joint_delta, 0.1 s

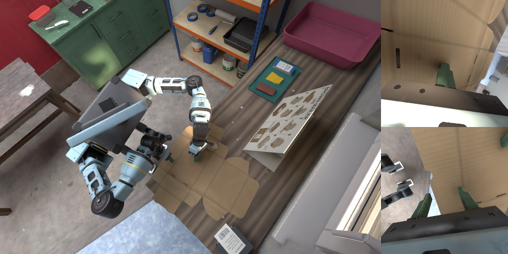R joints 152 24 -95 120 99 -85 12, 438 -56 835, 20 -2 -98, 97 -11 20, 65. L joints 130 26 -80 89 102 -69 55, 594 6 836, 8 -54 -84, -14 -84 53, 0. Torso joints 205. Base. Camera 786 -182 1841, -28 32 -91, 88 45 -12

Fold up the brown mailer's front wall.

R491497512528433480537500 L494497489498493497499500 T499
